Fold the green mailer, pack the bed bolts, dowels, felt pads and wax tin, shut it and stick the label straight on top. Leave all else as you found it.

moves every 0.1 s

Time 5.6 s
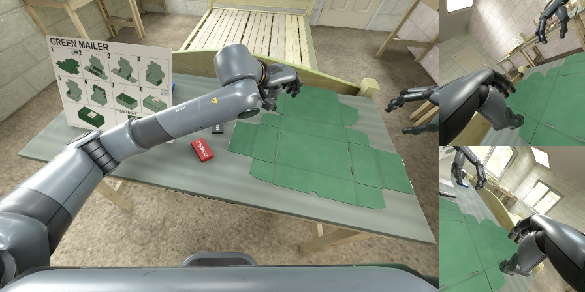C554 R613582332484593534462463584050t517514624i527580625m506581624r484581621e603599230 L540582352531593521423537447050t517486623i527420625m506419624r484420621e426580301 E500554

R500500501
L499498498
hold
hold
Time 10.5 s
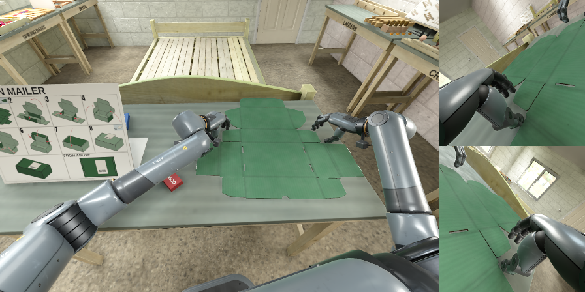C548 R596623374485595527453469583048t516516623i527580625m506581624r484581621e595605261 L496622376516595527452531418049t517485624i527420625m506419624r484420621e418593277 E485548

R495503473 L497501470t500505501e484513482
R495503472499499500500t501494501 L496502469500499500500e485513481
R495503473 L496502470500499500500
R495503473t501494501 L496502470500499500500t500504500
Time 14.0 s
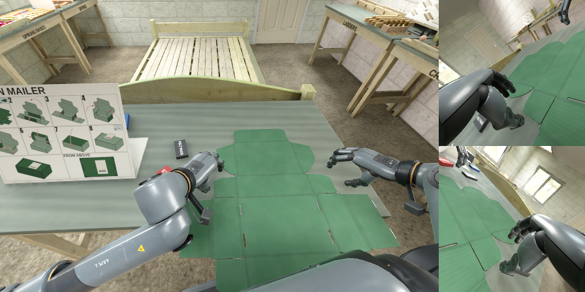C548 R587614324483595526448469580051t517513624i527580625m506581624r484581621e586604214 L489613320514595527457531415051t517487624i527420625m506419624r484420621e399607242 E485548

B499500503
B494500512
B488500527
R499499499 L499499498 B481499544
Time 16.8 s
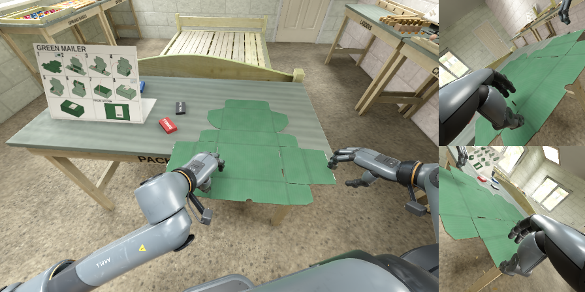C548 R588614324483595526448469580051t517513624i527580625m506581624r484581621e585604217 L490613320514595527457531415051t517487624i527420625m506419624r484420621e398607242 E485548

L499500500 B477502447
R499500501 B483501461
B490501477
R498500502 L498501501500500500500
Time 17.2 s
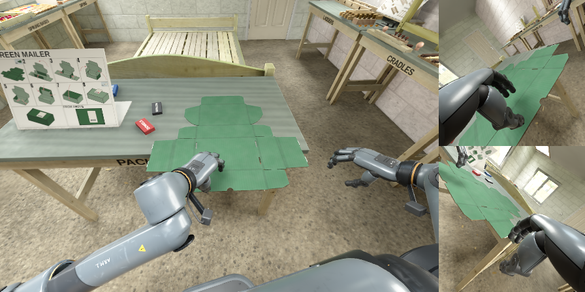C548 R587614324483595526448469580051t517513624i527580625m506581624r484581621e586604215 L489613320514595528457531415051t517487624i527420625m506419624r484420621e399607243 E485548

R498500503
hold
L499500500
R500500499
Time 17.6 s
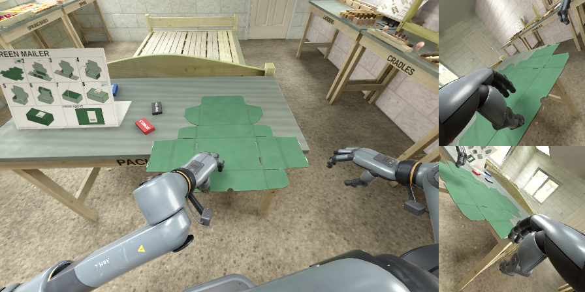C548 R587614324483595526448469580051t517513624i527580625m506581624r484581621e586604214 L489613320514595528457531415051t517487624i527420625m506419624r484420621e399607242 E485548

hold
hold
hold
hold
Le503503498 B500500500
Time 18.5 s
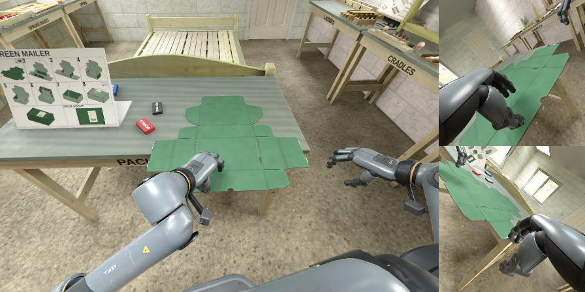C548 R587614324483595526448469580051t517513624i527580625m506581624r484581621e586604214 L489613320514595527457531415051t517487624i527420625m506419624r484420621e410615235 E485548

Le543520475
L499500501e545516475
Le547512477
L499500500500499501500e543508480
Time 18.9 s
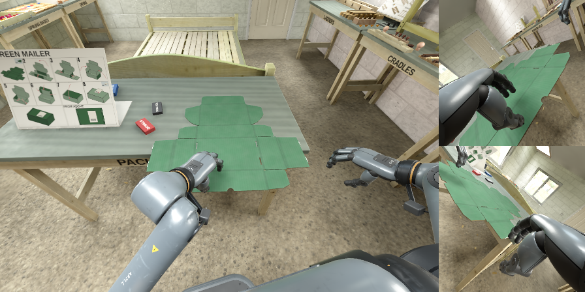C548 R587614324483595526448469580051t517513624i527580625m506581624r484581621e586604214 L489613320515595527456531416051t517487624i527420625m506419624r484420621e429623224 E485548

Le525504489
hold
hold
hold
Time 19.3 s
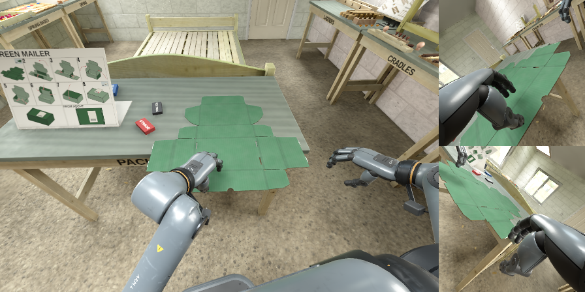C548 R587614324483595526448469580051t517513624i527580625m506581624r484581621e586604214 L489613320514595527457530415051t517487624i527420625m506419624r484420621e435623221 E485548

hold
R482500511499494498500t500495500i501506500m500505500r500505500 L498500495506501498500e485499487
R463501523497487496500t500489500i501511500m500511500r499511500 L494502491511502497500e477497472
R455500528497484495500t500485500i501515500m500515500r499515500 L492503489513502497500e480495464
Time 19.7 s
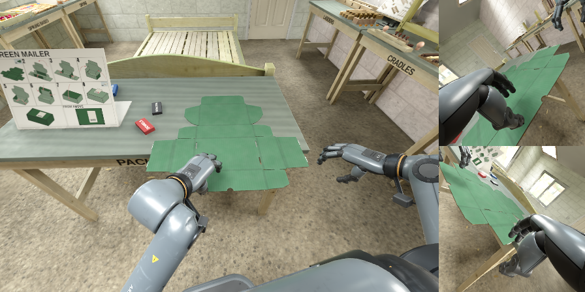C548 R579614329484596522440472575061t517508624i527586625m506586625r484586621e590604220 L488613318516592535456538418051t517487624i527420625m506419624r484420621e430623216 E485548

R456501527497485495500t500485500m500514500r499513500 L492503489513502498500e483493463
R457501526497485495500i501509500r499509500 L493503488513502498500e479491466
R457501527497484495500 L494502489512502497500e481490469
R456501527497485495500 L496501493508502498500
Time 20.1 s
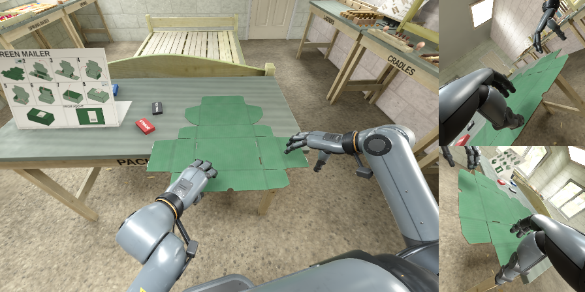C548 R561615340487598514422481560090t516493624i528600625m506599625r483600621e598603239 L485614314521584551456554429051t517487624i527420625m506419624r484420621e422619201 E485548

R456500527498485495500
R457501527498485496500 L500501500500500500500
R456501527497485496500
R456501527497485496500 L500500500
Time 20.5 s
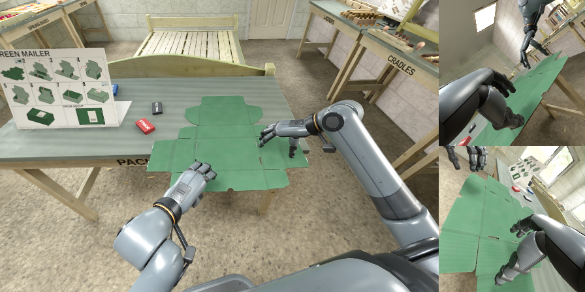C548 R545616350491599508411489544090t516493624i528600625m506600625r483600621e599600263 L485614313521582553455556430051t517487624i527420625m506419624r484420621e421619199 E485548

R455500526498484496500e482493556
R455500526498484496500e475493554
R457503525498485496500
R467517520498489497500
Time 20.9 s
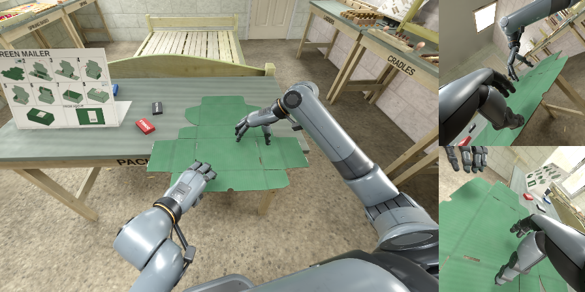C548 R524617363498600501402498520090t516493624i528600625m506600625r483600621e589596287 L485614313521582553456556430051t517487624i527420625m506419624r484420621e422619199 E485548

R477530513499493498500
R489529506500497499500
R497519502
R501513499500500500500
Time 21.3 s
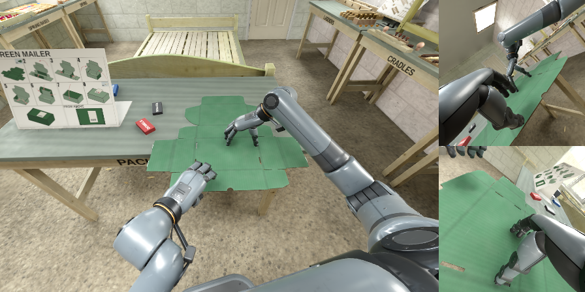C548 R517626367499600501401499513090t516493624i528600625m506599623r483600621e584597292 L485614313521582553456556430051t517487624i527420625m506419624r484420621e421619200 E485548

Rm500501501
hold
Rt501501500m500502502
Rt501502500
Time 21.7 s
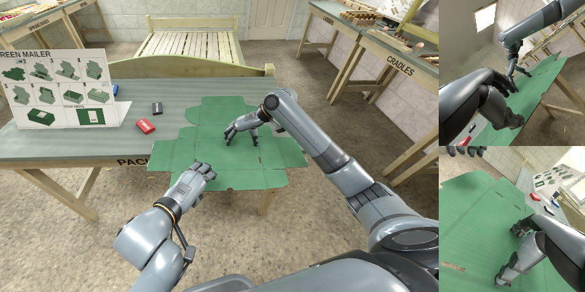C548 R517626367499600502401498513091t516492623i528600625m506599623r483600621e584598292 L485614314521582553456556430051t517487624i527420625m506419624r484420621e421619200 E485548

Ri500499500
L500501503
Rm500503502
Rt501503501 L500500503
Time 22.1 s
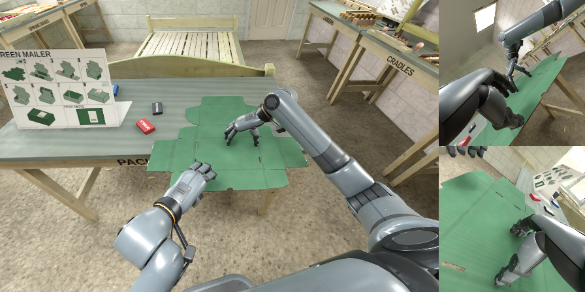C548 R517626367498600502401498513090t516492623i528599625m506599624r483600621e584598292 L485614314521582553456556430051t517487624i527420625m506419624r484420621e421619200 E485548

hold
Rt501503501i500501500
Rt501503501
R502514499m500504501 L500510502501500499500
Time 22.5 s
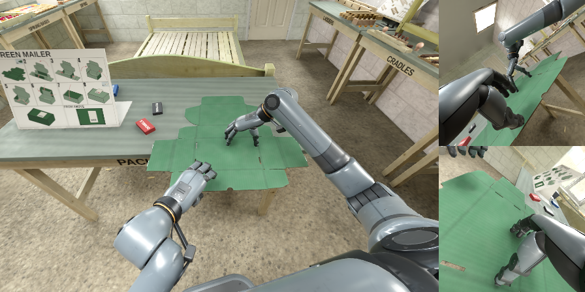C548 R517626367498600502401498513090t517493623i528600625m506599625r483600621e584598292 L485614314522582553456557431051t517487624i527420625m506419624r484420621e421619201 E485548

R502516499t501504501 L502525501504500497500
R503518499 L503533504506500496500
L505531512507500496500
L505522523506500496500
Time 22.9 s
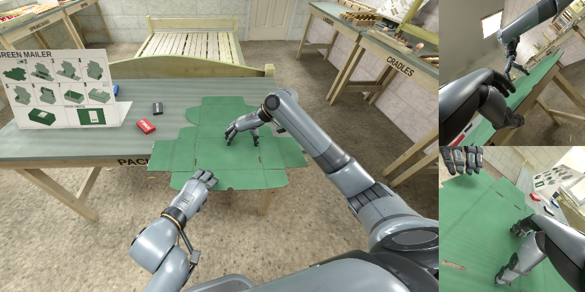C548 R518626368499600503401498513090t516493624i528600625m506600624r483600621e584598292 L486625316526576559459564435051t517487624i527420625m506419624r484420621e425618195 E485548

L505510533504500497500
L504492530501500499500
Rm500503502 L503472517496500502500
Rt501503501 L502461513492500505500
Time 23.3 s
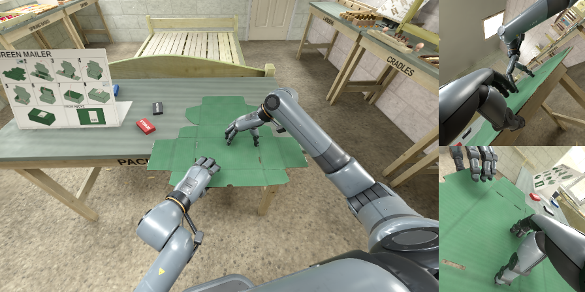C548 R518626368499600503401498513090t517494624i528600625m506600624r483600621e584598292 L488622326527575561459566436054t517490624i527420625m506419624r484420621e426621205 E485548

L502461521490500506500
L502468531488500507500t499495499
L502478540487500508500t499494499
L501490544488501508500t499491499
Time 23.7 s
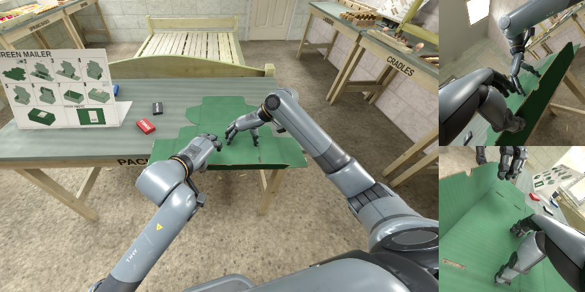C548 R518626368498600503401498513089t517494624i528600625m506600625r483600621e584598292 L488609339517587545453548426057t517493623i527420625m506419624r484420621e424621232 E485548

Rm500503501 L501501544488501508500t499489500
L502509538489500507500t499489500e495482551
L502514531491500506500t499489500e492482539
Rt500501500 L500513521494500504500t500488499
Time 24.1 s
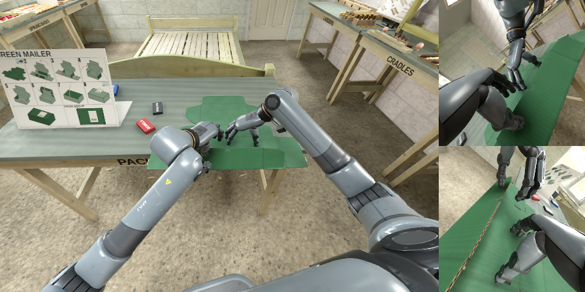C548 R518625368498600503401498513089t517494624i528600625m506601625r483600621e584598292 L488612352508594532449531420052t517488624i527420625m506419624r484420621e423614254 E485548

L499508511497500502500t500489499
L496496502500503498500t500491499
L490479495502508492500
L481471487503512489500
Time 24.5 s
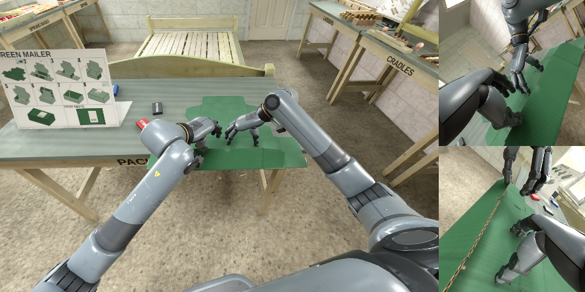C548 R517625368498600503401498513090t517494624i528600625m506601625r483600621e584598292 L486605351517594531445535424044t517480623i527420625m506419624r484420621e420612255 E485548

Rm500502501 L473473480504514489500t499498500
Rt500501500 L467482474504513492500t500503501
L462491468503512494500t500507501
L469498473502509497500
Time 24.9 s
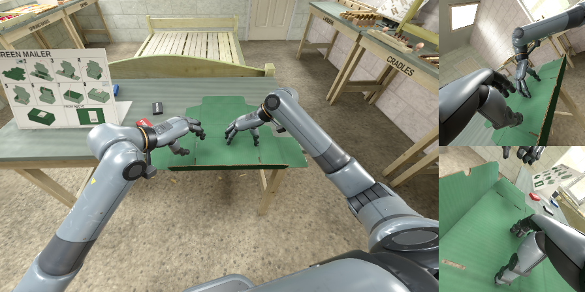C548 R518625368499600503401498513090t517494623i528600625m506600625r483600621e584598292 L473597338532589532437546438047t517483624i527420625m506419624r484420621e406611244 E485548

Rt500501501 L485501487t500504500
Lt500502500
hold
hold
hold
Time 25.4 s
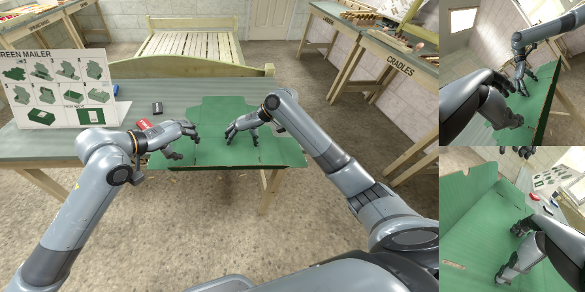C548 R518625368498600503401498513090t517494624i528600625m506600624r483600621e584598292 L471597336533589532435546439050t517486624i527420625m506419624r484420621e402610239 E485548

L499503503
L500504503
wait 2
L500502503
Rt499500500
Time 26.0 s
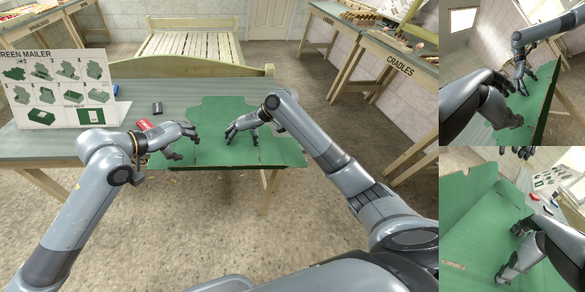C548 R518625368498600503401498513090t517494624i528600625m506600624r483600621e584598292 L471598336533589532435546439050t517486624i527420625m506419624r484420621e402610239 E485548

L498503501
L487506492500503499500
Rt500500499m500502501 L477512484501506498500e488499469
L480524486503505496500e495503463
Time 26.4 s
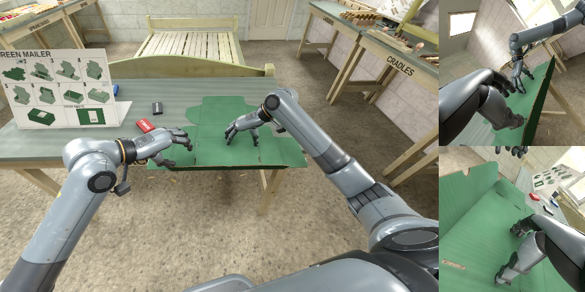C548 R518626368499600503401498513090t517493624i528600625m506600624r483600621e584598292 L465601331537587532433549443050t517486624i527420625m506419624r484420621e399610232 E485548

Rt500500499 L490533496504503494500e503506469
L496525516503504496500e502502499
Rt500501501 L501511533501507499500e499496531
L508503541499510500500e501492548
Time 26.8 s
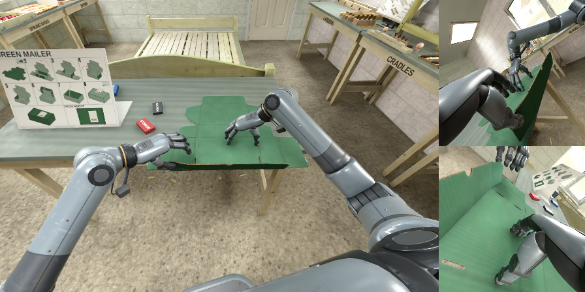C548 R518625368499600503401498514091t517493623i528600625m506600624r483600621e584598292 L464609338544584531431554451050t517487624i527420625m506419624r484420621e400611231 E485548

L516502539499511500500
L526501532500511500500
L533501523500512500500
Rt500501500 L535502512500512500500
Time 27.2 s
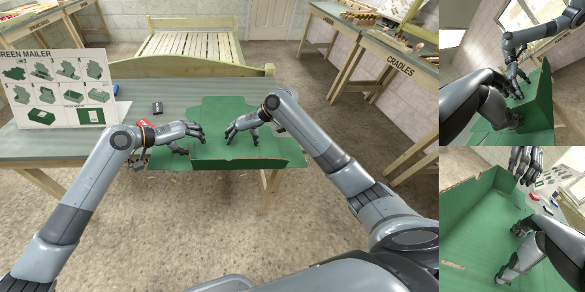C548 R518625368499600503401498513090t517493624i528600625m506600624r483600621e584598292 L475609349549584523424554464051t516487624i527420625m506419624r484420621e403607250 E485548

Rm500502502 L534502503500511500500
L530502495500511500500
L526501490500512500500
L521502487500512500500t501498500
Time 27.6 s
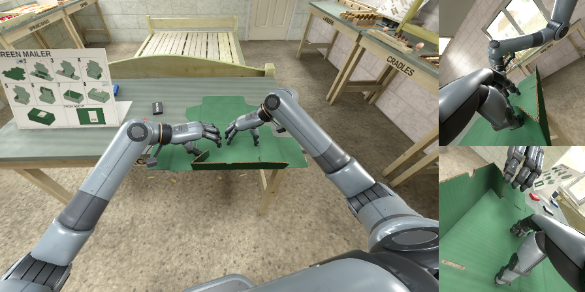C548 R518625368498600503401498513090t517493623i528600625m506600624r483600621e584598292 L487609345551585514418553478051t516488624i527420625m506419624r484420621e408605258 E485548

Rm500502502 L517502485499511500500
L512502485499511500500
L510501489500511501500
Rt500501501 L512503507499506505500
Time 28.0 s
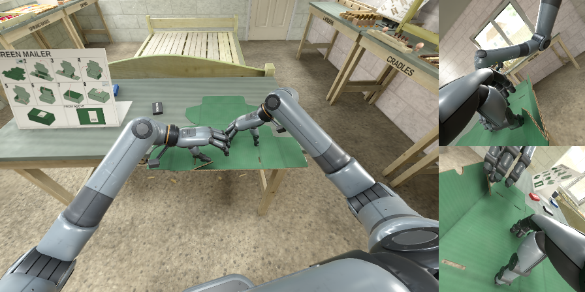C548 R518625368498600503401498513090t517493623i528600625m506600625r483600621e584598292 L493609339551586506415552491050t517486624i527420625m506419624r484420621e409605260 E485548

L516504524498501511500
L521506525498499514500
R502516498 L523509516498499514500
R502507498 L519512508498499512500
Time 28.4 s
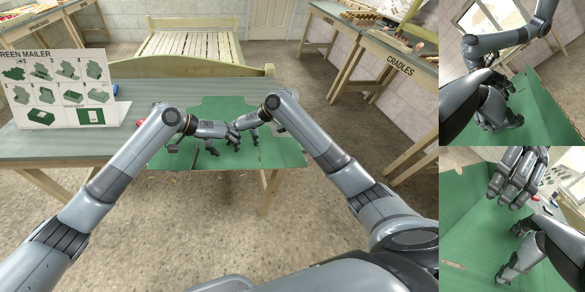C548 R518625368498600502401498513090t517494624i528600625m506601625r483600621e584598292 L501612346534594504407534489050t517486624i527420625m506419624r484420621e415597272 E485548

R502499498m500502501 L513512504499500509500t500501500
R501497498m500502500 L507508501500500505500
Rt500504501i500497501m500499499
R500498499t500508501i500495501m500497499
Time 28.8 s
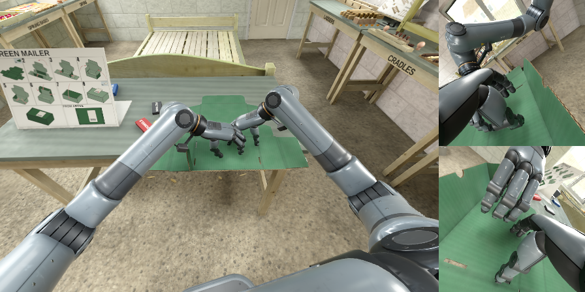C548 R518624366500600500401500513087t517497625i528599625m506602625r483600621e585597291 L503614346528596503405528489050t517486624i527420625m506419624r484420621e417595274 E485548

Rt500510502i500494501m500497500
Rt500495499i500502500m500499500
Ri500504499
L500500499
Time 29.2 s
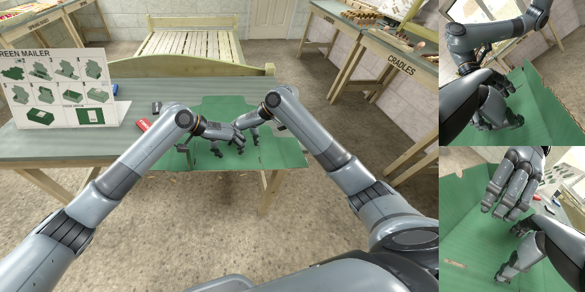C548 R518624366500600500401500513087t517495624i528599625m506600625r483600621e584597291 L503614346528596503405528489050t517487624i527420625m506419624r484420621e417595274 E485548

L500499498
hold
hold
R511486506501500505500i500499500 L502501499t500501500i500499500m500499500r500499500
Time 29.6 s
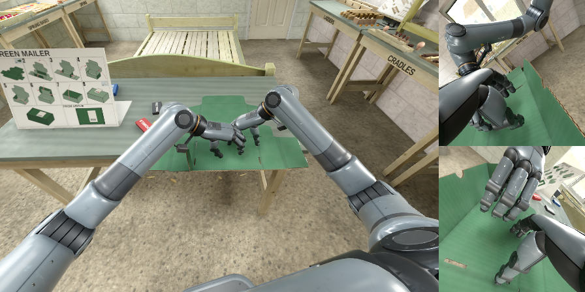C548 R518624366500600500401500513089t517494624i528599625m506600625r483600621e584597291 L503614346528596503405528489050t517487624i527420625m506419624r484420621e417596274 E485548

R522473512501501510500t500506500i499494500m500494500r500495500 L505502498t500507500i501493500m500494500r499493500
R532475518502502514500t500511500i499488500m500489500r501489500 L507504497t500512500i501488500m500488500r499488500
R538485522503502517500i499489500m500489500r501489500 L507506496t500516500i501485500m500485500r499485500
R541490524503502518500t500508499i499489499m500489499r501489500 L507508496
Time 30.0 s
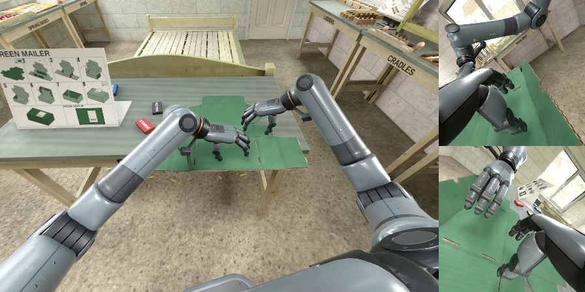C548 R530615374481598503403480515069t517503624i527588625m506590625r484590621e587595290 L505616345528596503405528489074t517498624i528408625m506408625r483408621e418596273 E485548

R540491524503501518500t500510500i500496500m500490500r501490500 L506508495
R539492523503501518500t500504500i500495500m500495500r500496500 L504509495
R536495521503502518500t500504500m500497500r500496500 L501510496
R530504518503502518500t500503500 L500511498
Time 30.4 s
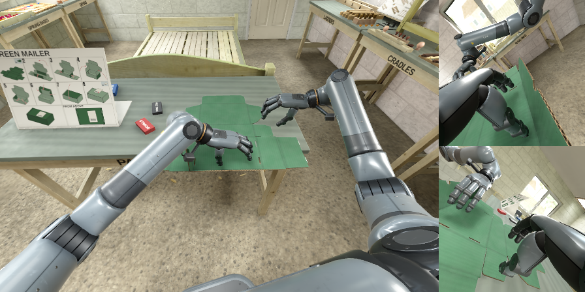C548 R547611385451587509414451515053t517511624i527581625m506581625r484582621e587593293 L507620343528596503405528489085t517504624i528403625m506403624r483403621e418598272 E485548

R522513514503501518500t500499500i500499500 L500511499
R517521511503501518500t500503500i500497500m500498500 L500510499
R512523509503502516500t500501500i500499500m500499500 L500510499
R506516505502501510500t500503500i500498500m500499500 L500507499t500499500
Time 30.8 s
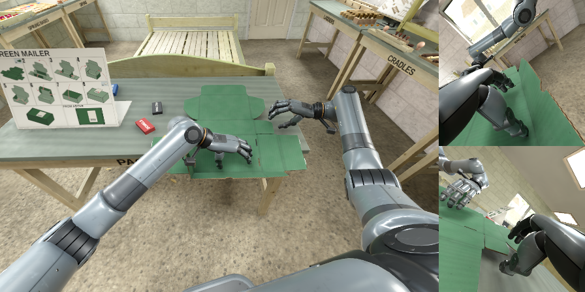C548 R553619389431571514430430514050t517513624i526579625m506580625r484580621e581592298 L507624342528596503405528489085t517505624i528403625m506403624r483403621e418599270 E485548

Rt500501500i500501500
L499500499
hold
Rm500501500
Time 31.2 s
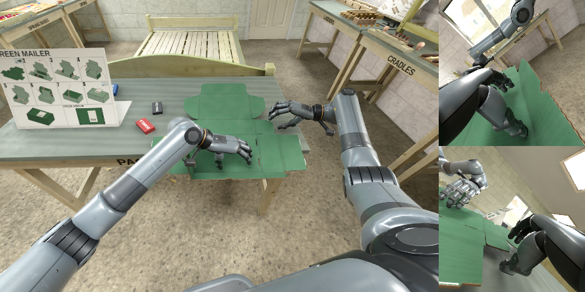C548 R553619389431571514431429514049t517514624i527580625m506580625r484580621e581591300 L507624342528596503405528489084t516504624i528403625m506403624r483403621e418600270 E485548

hold
R494501499500501501500
R483501498501502503500
R474501498501502503500
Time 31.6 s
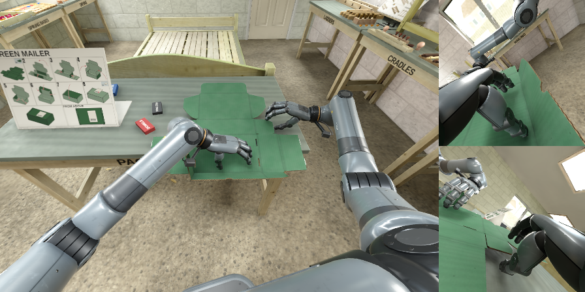C548 R550619389430569515432428514050t517514624i527580625m506580625r484580621e580594298 L507625342528596503405528489084t517504624i528403625m506403624r483403621e418600270 E485548

R471500497
R477500497 L500499501
R489500499 L500495502
L500492504
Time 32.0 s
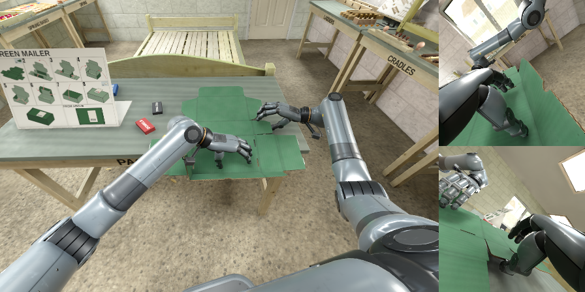C548 R541619388429569516433427514050t517514624i527580625m506580625r484580621e578599295 L507623343528596503405528489084t517504624i528403625m506403624r483403621e418599271 E485548

L500492506t500501500
L495490511499500504500
L487488518498499510500
L480490524498498514500
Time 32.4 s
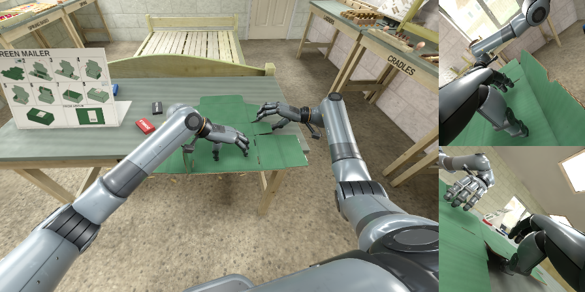C548 R541619388429568516433427514050t517514624i527580625m506580625r484580621e578599295 L503619349518598502403518487085t517505624i528403625m506403624r483403621e419594276 E485548

Rt500500499 L476497529499499513500
L477507528499500511500t500499500
L480517524499500509500
L487521516500500506500
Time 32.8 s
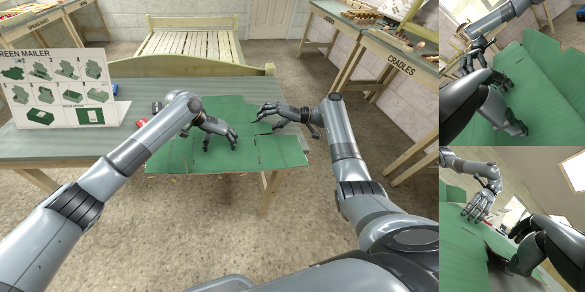C548 R541619388429568516433427514050t517513623i527580625m506580625r484580621e578599295 L494622359504600500401504487084t517504624i528403625m506403624r483403621e422585283 E485548

Rt499500500 L494518507
L498513501
hold
Rt500501501 L497512500499500499500
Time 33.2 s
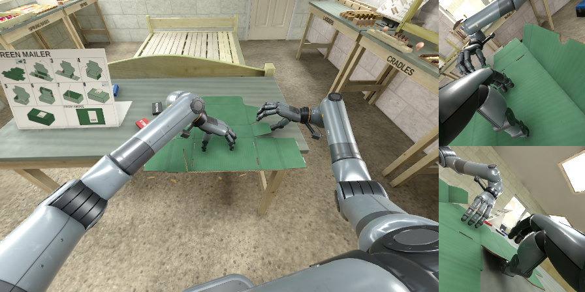C548 R541619389429568516433427514051t516513623i527580625m506580625r484580621e577599296 L493624362501600501401501487086t517505623i528403625m506403624r483403621e424585285 E485548

hold
hold
Rt501502500 Lm500500501
Lt498498501
R498502503
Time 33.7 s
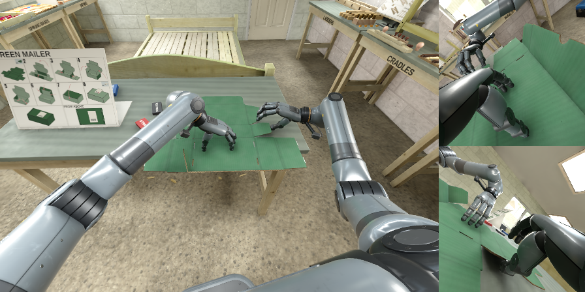C548 R541619389429568516433427514050t516513624i527580625m506580625r484580621e577599295 L493624361501600501401501487085t517505624i528403625m506403624r483403621e424584285 E485548

Rt501502500 Lt498497500
hold
Lm500499501
hold
hold
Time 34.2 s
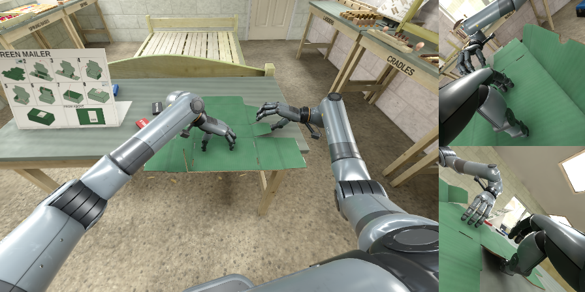C548 R541619389429568516433427514050t517513624i527580625m506580625r484580621e577599296 L493624361501600501401501486086t517505623i528403625m506402624r483403621e423585285 E485548

R495501499498502496500 L498513500t498497501m500500501
R489500496497504492500 L498515500
R482489496497501488500
R475476498497497486500
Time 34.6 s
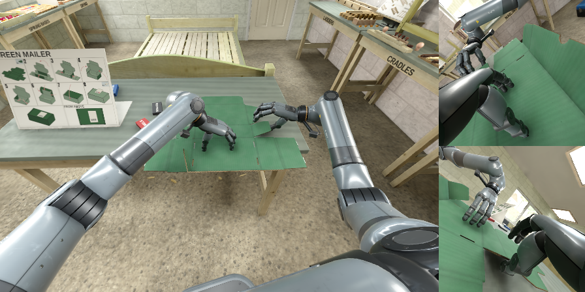C548 R537618387437576516426435518050t517513624i527580625m506580625r484580621e579601292 L493624362501600501401501486086t517505624i528403625m506403624r483403621e423585285 E485548

R466475501496494484500
R459483501496493484500
R457495501497493484500 Lt498496500
R459507500498493484500t501503499
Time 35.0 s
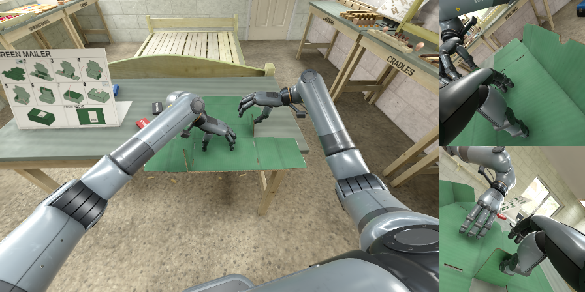C548 R524610386453588507413453514051t517513624i527580625m506580625r484580621e577596299 L493624362501600501401501486085t517505624i528403625m506403625r483403621e424585285 E485548

R463517500498492484500 Lt497496500
R468523500499492484500
R477525500499491487500t500502500
R485524500499491491500 Lt497495501
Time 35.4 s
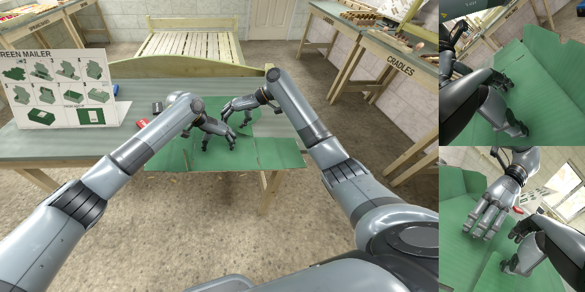C548 R509619385477597501403477501049t517515623i527580625m506580625r484580621e570592306 L493624362501600501401501486086t517505623i528403625m506402625r483403621e424585285 E485548

R493517501498494496500 Lm500500501
R498507502496497498500
R506495503493498497500t500501500
R515481505490499495500t500500501
